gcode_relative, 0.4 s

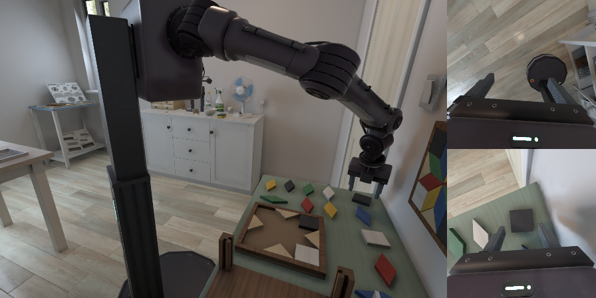R 572 -453 49, 29 10 -95, 30 -95 -1, 67. L 339 365 244, 0 0 -100, 0 -100 0, 110. Base. Camera -201 -740 442, 51 79 -34, 84 -54 1

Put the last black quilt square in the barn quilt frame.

T1 G91 G1 X-0.1 Y-0.5 Z-7.5
T2 G91 G1 X-0.5 Y0.0 Z0.2
